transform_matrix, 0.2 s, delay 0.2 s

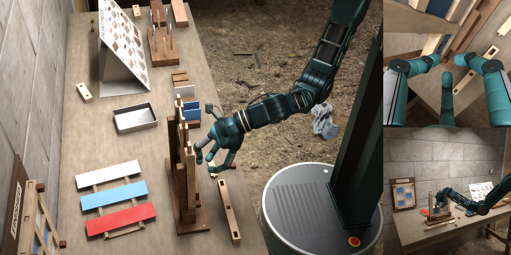R 556 332 982, 47 2 -88, -88 -5 -47, 26, tips 0 -21 152, 18 11 153, -18 11 152. Base. Camera 662 1165 1926, -6 -72 -70, -100 9 -2
matrix: 0.055 -0.880 0.472 0.556 -0.998 -0.052 0.018 0.332 0.009 -0.472 -0.881 0.982; gripper: 0.026; thumb: 0.000 -0.021 0.152; index: 0.018 0.011 0.153; middle: -0.018 0.011 0.152
base: 0.000 0.000 0.000

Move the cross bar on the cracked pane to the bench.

matrix: 0.071 -0.878 0.473 0.560 -0.997 -0.065 0.028 0.335 0.006 -0.474 -0.880 0.983; thumb: 0.000 -0.022 0.152; index: 0.017 0.010 0.152; middle: -0.017 0.009 0.152
